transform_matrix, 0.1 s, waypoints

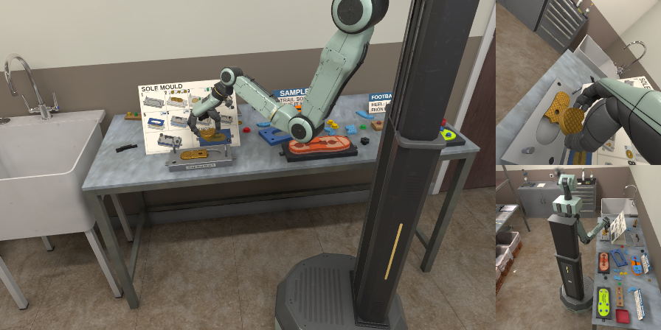R 598 -220 133, 0 -13 -99, 99 14 -2, 59, tips 19 15 149, 31 89 150, 8 97 150, -13 52 68. Base. Camera 216 1005 825, 14 -81 -57, -99 -15 -4
matrix: -0.139 0.990 0.002 0.598 0.982 0.138 -0.125 -0.220 -0.124 -0.016 -0.992 0.133; gripper: 0.059; thumb: 0.019 0.015 0.149; index: 0.031 0.089 0.150; middle: 0.008 0.097 0.150; ring: -0.013 0.052 0.068
base: 0.000 0.000 0.000

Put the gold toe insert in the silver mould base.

matrix: -0.349 0.937 0.026 0.593 0.929 0.350 -0.120 -0.218 -0.122 -0.017 -0.992 0.127; gripper: 0.045; thumb: 0.022 0.047 0.143; index: 0.029 0.073 0.146; middle: 0.008 0.081 0.146; ring: -0.013 0.051 0.068
base: 0.000 0.000 -0.001
